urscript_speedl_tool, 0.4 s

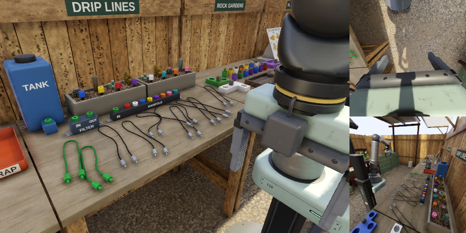R 137 212 205, 0 100 0, 66 0 -76, 110. Camera 495, 1 48 88, 100 -2 0

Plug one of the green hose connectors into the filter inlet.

speedl(in_tool([0.000, 0.000, 0.089, 0.00, 0.00, 0.00]), a=5)
rq_move(0)
